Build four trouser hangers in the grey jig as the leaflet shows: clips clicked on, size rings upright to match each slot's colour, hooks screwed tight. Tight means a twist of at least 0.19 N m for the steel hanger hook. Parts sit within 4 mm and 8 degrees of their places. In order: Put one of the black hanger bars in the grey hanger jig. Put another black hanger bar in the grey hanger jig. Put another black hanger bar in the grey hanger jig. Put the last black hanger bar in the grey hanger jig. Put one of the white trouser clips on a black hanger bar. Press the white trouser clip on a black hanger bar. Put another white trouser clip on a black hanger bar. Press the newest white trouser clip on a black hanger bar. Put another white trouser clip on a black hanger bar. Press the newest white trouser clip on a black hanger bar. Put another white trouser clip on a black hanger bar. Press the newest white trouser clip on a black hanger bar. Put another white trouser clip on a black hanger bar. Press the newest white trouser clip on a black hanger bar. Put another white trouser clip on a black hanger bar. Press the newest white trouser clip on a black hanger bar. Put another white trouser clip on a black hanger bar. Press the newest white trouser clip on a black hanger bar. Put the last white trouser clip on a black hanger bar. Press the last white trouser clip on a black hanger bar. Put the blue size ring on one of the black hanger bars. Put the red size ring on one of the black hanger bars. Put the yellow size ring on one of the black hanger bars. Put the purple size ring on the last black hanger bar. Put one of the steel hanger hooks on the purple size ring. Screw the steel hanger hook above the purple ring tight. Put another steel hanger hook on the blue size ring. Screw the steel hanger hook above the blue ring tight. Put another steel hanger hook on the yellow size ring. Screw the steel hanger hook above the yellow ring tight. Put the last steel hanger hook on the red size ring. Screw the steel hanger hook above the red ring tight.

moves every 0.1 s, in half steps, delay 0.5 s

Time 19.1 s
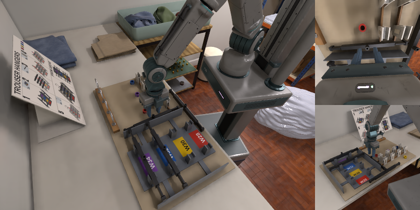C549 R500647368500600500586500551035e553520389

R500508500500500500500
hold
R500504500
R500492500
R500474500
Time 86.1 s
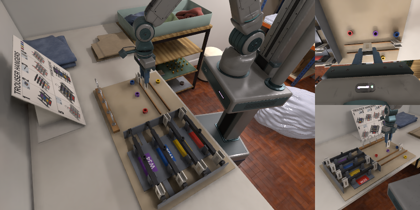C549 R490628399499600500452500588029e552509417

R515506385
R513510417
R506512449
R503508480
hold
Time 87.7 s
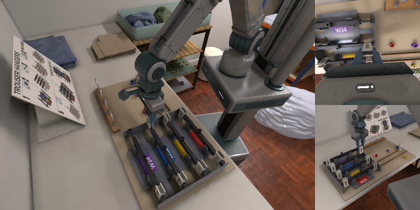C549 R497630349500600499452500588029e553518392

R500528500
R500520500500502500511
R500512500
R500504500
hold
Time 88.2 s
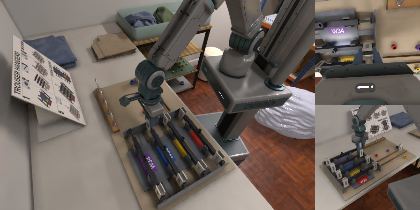C549 R497638349500600499452500587029e551521390

R500496500
R500486500
R501472498500500500540
R511468483502500501540
R521472463502500501540
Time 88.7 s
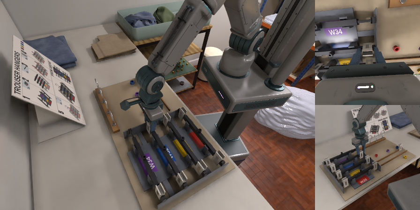C549 R497642349500600500452500588040e549523388

R530486448503500502531
R529496446503500502500
R523508457504500501500
R513518473
R507524488
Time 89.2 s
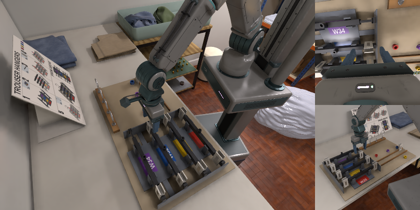C549 R498637348499600500452500588073e551521389

R502526497
R501526498
R501534498
R500534500
hold
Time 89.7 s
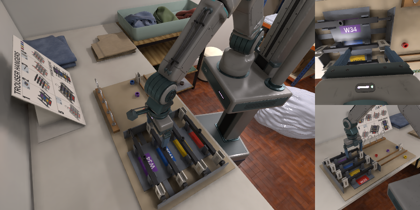C549 R504638337498600503452497588104e555523382

hold
R502520501
R502500501
R502460501
R498422509
R488422551
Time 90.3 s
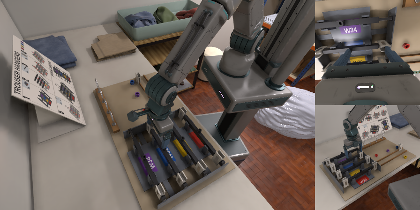C549 R504638336498600502453497588105e555524381

R475458599498500499460
R466490630498500499460
R465498634498500499460
R468500634500498500480
R466500633
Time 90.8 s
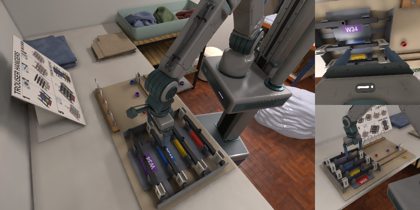C549 R504631337498600503452497588104e557521384

R467500636500500500500
R467500636
R465498634498500499500
R466500633
R466500633
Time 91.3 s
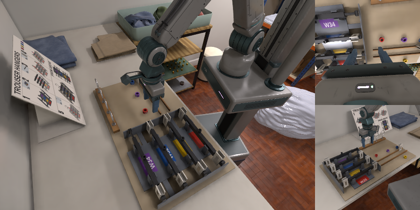C549 R496626366499600501452498588064e556512400

R466502633
R466506633500500500500
R468516627498500499500
R476546597
R483574562
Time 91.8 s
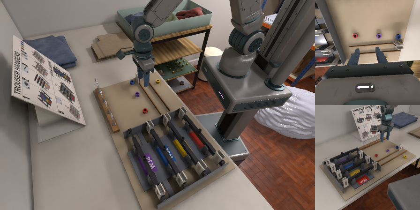C549 R487626399499600500452499588048e552509416

R491576528e454536505
R496552509
R502524501
R501508498
hold
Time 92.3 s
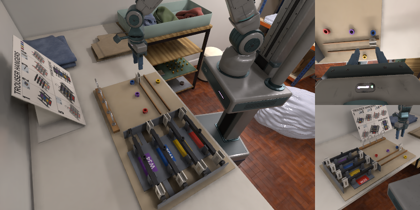C549 R479630430500600499452500588048e545512429

hold
hold
R500514500
R500530500
R500538500
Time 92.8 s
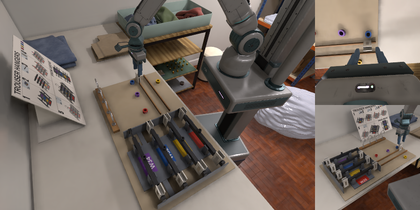C549 R478641434500600500452500588048e538518429

R500534500500500500460
R500520500500500500460
R500508500500500500470
hold
R500504500
R500490500
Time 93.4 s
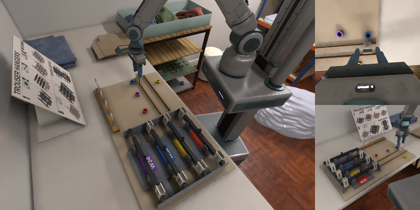C549 R478646434500600500452500588048e535520429

R501468498
R500428493
R501402478
R500412434
R501442387
R501472354
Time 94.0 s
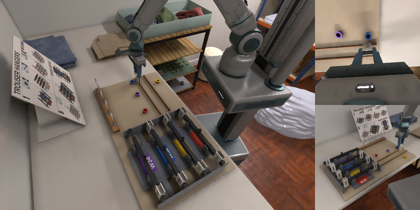C549 R477646434500600500452500588029e534521429

R501490347
R500498349
R502502350
R500500349
R500500349
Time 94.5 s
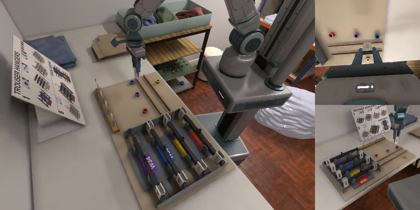C549 R478628418499600500452500588029e545513424

R500500349
R502502350
R502502356499500502500
R501506367
R501510403
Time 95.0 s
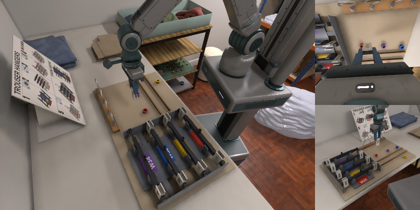C549 R479628380500600500452500588029e545516407

R501514440
R498510476
hold
R500500500
hold
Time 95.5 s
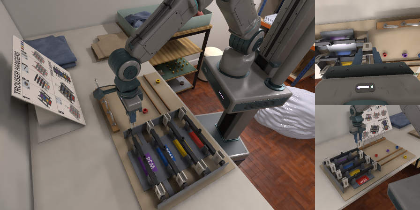C549 R480628347499600500452500588029e544526390

hold
hold
R499494502
R499490502
R498492499
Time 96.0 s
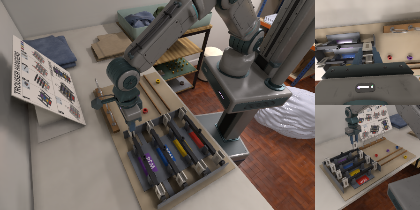C549 R480630339499600499452500588029e543530386

R498500499
hold
R500502500
hold
hold
R502510501
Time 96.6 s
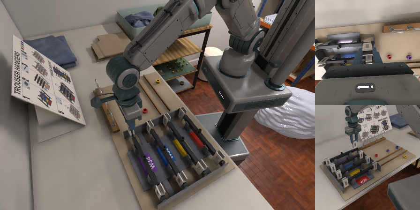C549 R480629339499600499452500588029e543530386

R502520501
R502530501e496512489
R500532500e494514488
R500534500e493516490
R500536500e490516493
R502530501e492514494
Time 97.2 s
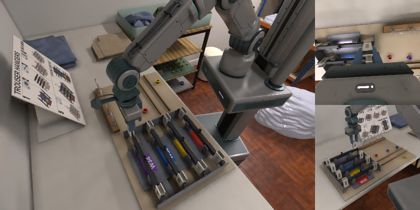C549 R480630339499600499452500588029e543530386

R500520500500500500511e494510495
R500510500e497506498
Re498502499
hold
R500496503
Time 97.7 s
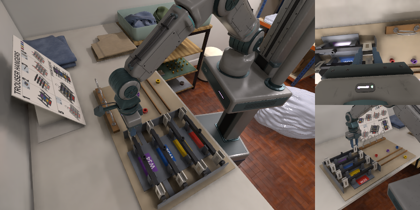C549 R480638339499600500452500588029e542534383

R500484503
R502472497500500500540
R513470477500500500540
R523480457503500500540
R530490445504502501528
R530500445506502502500
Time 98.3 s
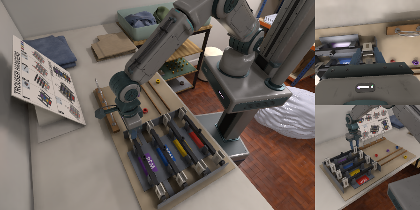C549 R480641339499600500452500588040e541535383

R520510460
R511522479
R503528492
R502528497
R503530500
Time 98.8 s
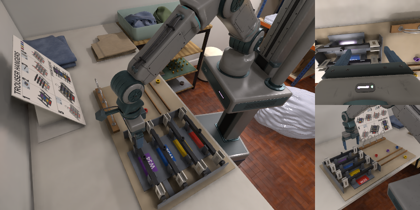C549 R484635332499600501452499588104e544534380

R503538500
R502540501
hold
hold
R503524500
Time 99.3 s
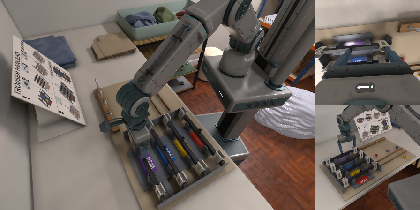C549 R487638327498600503453497588105e546537375

R502504501
R500466503
R499428514
R492422557
R485452605498500499460
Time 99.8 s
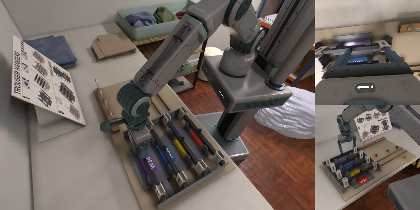C549 R487638327497600502453497588105e546537375

R479482633498500499460
R480494638498500499460
R481500637500500500478
R480500638
R480500638
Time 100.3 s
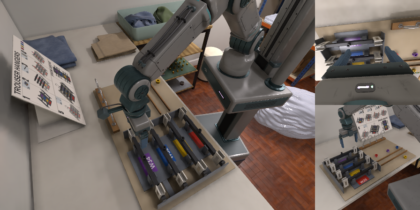C549 R486627333498600502452497588103e548531380

R480500638
R481500637498498499500
R480500638e492488557
R480500638
R479500635
